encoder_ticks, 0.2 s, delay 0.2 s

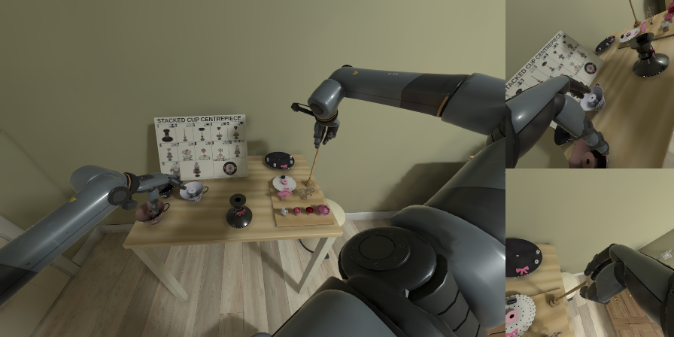R joints 47 120 -50 98 -104 77 -101, 452 -584 977, 1 -5 -100, 25 -97 5, 23, tips 17 27 124, 25 66 125, 6 67 124, -13 40 67. L joints 57 41 -53 99 71 -53 -2, 616 -27 856, 8 -13 -99, -45 88 -15, 96, tips 17 13 122, 29 -106 123, 6 -107 125, -13 -40 67. Torso joints 538. Base. Head -34 39. Camera 122 -48 1305, 65 -44 -62, -56 -83 0
2582,3410,1474,3166,865,2921,896,23,17,27,124,25,66,125,6,67,124,-13,40,67,2700,2517,1444,3171,2859,1442,2023,96,17,13,122,29,-106,123,6,-107,125,-13,-40,67,538,0,0,2048,1662,2487

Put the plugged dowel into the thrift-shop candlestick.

2565,3396,1462,3171,848,2899,921,23,17,27,124,25,66,125,6,67,124,-13,40,67,2700,2517,1444,3171,2860,1442,2023,96,17,13,122,29,-106,123,6,-107,125,-13,-40,68,538,0,0,2048,1662,2487
